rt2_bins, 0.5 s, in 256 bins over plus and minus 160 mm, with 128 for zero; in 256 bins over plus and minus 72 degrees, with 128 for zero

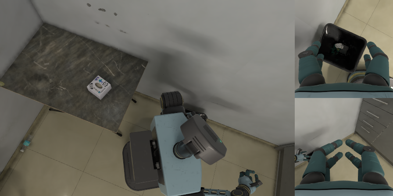R 502 -170 934, 77 36 -53, 42 -91 0, 6, tips 18 -11 131, 19 11 131, -19 11 131, -19 -11 131. L 446 248 505, 50 -2 -87, -3 -100 0, 109, tips 18 63 131, 19 -63 131, -19 -63 132, -19 63 131. Base. Camera -157 -45 2024, 13 34 -93, 99 -15 8

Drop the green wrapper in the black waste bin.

0 128 128 128 128 128 128 243 128 128 128 128 128 128 128 128 128 128 128 128 110 129 195 128 128 128 4 128 128 128 128 128 128 128 128 128 128 128 128 128 128 128
